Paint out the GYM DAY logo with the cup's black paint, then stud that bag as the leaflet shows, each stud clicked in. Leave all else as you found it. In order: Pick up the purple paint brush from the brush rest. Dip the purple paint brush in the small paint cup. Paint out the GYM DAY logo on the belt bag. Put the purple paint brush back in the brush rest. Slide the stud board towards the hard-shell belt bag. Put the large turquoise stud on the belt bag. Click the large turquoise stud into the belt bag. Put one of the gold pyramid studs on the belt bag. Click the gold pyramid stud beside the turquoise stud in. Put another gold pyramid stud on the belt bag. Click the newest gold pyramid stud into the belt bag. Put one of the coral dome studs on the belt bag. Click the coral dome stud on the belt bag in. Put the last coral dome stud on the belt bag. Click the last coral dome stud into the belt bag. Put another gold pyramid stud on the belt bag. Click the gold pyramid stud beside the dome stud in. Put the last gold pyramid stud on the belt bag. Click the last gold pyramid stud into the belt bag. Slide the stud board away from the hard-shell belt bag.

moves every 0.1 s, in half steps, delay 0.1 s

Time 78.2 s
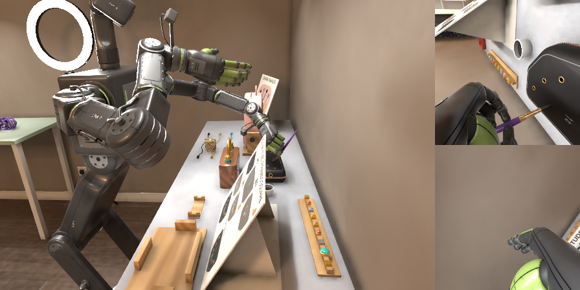C520 R508517464563502578572538441096t515488623i521606624m504606625r487607622l472604602e460542377 L559617529575564483530490595000t518464606i519446608m507455563r490457556l478458551e475561603

L500484502
L502484530
L505490562
L505500578e478494516
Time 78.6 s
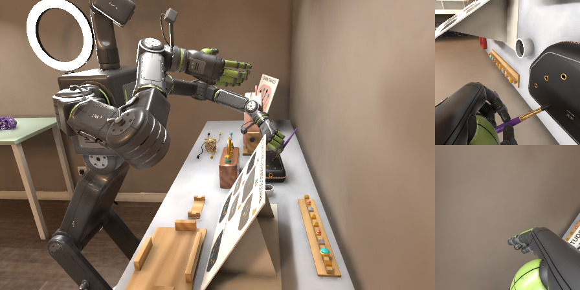C520 R508517464563502578572538441096t515488623i521606624m504606625r487607622l472604602e460542377 L560614531575564483530490595000t518464606i519446608m507455563r490457556l478458551e474560604

L505506572e482494512
L503508538
L500510502
L498504482
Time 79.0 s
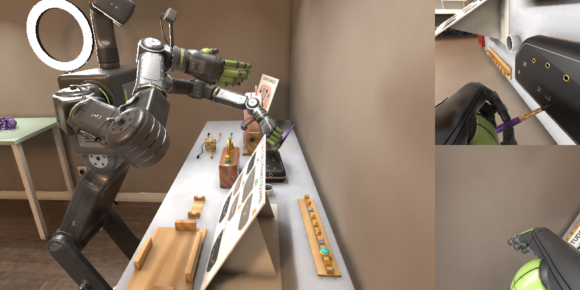C520 R508517464563502578572538441096t515488623i521606624m504606625r487607622l472604602e460542377 L561616545575564483530490595000t518464606i519446608m507455563r490457556l478458551e470559607

L496498478
L496496476
L496496476
L496496476
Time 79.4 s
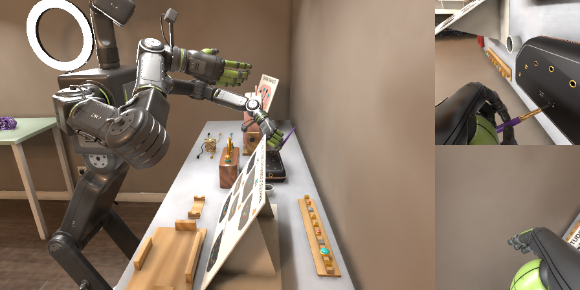C520 R508517464563502578572538441096t515488623i521606624m504606625r487607622l472604602e460542377 L561617541575564483530490595000t518464606i519446608m507455563r490457556l478458551e471560605

L496498476
L496498476
L496496476
L496496476i502511493
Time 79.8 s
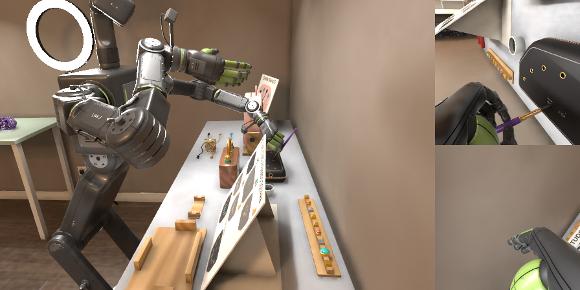C520 R508517464563502578572538441096t515488623i521606624m504606625r487607622l472604602e460542377 L561617536575564483530490595000t518464606i519445608m507455563r490457556l478458551e472561605

L496496478
L496490484
L498484494
L500486524
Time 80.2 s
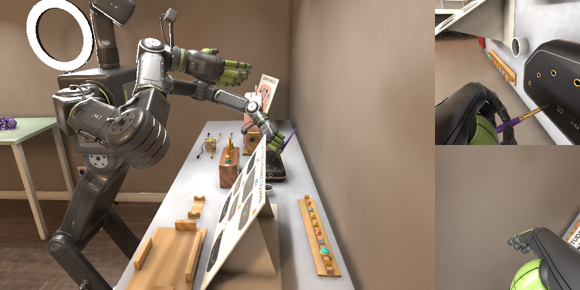C520 R508517464563502578571538441096t515488623i521606624m504606625r487607622l472604602e460542377 L560616532575564483530490595000t518464606i519446608m507455563r490457556l478458551e474560604

L501492552
L501500564
L503504556
L500508530
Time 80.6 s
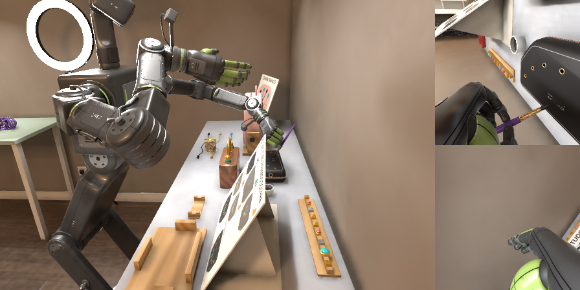C520 R508517464563502578572538441096t515488623i521606624m504606625r487607622l472604602e460542377 L561615543575564483530490595000t518464606i519446608m507455563r490457556l478458551e470560607

L498508500e506498498
L498504482
L498498478
L496498476
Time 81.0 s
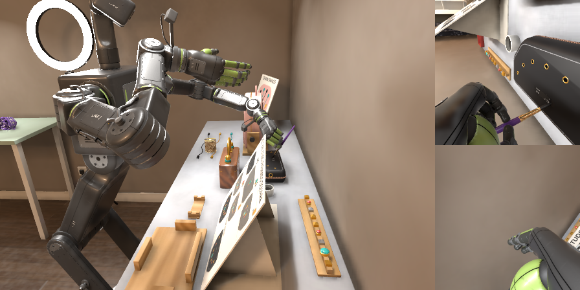C520 R508517464563502578572538441096t515488623i521606624m504606625r487607622l472604602e460542377 L561617543575564483530490595000t518464606i519446608m507455563r490457556l478458551e471560606

L494498476
L496496476
L496496476
L496496474t501492497
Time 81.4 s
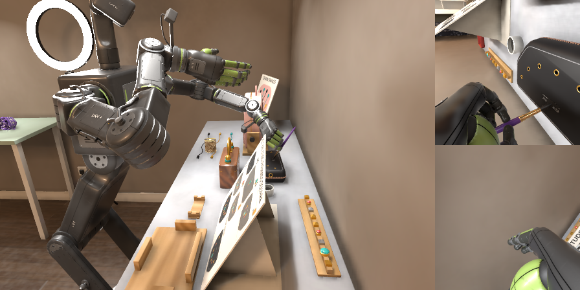C520 R508517464563502578572538441096t515488623i521606624m504606625r487607622l472604602e460542377 L561617539575564483530490595000t518464606i519446608m507455563r490457556l478458551e472560605

L496496476
L496496476
L496496478
L498490484
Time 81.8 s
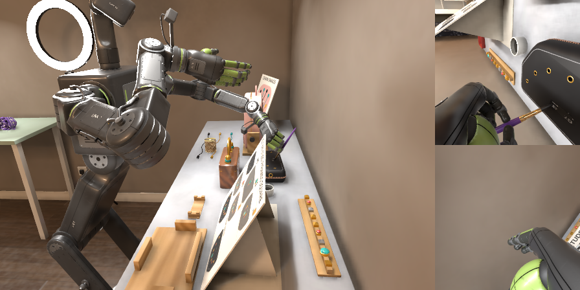C520 R508517464563502578572538441096t515488623i521606624m504606625r487607622l472604602e460542377 L560617533575564483530490595000t518464607i519446608m507455563r490457556l478458551e474560604

L498486496
L498488524
L501492552
L501498564
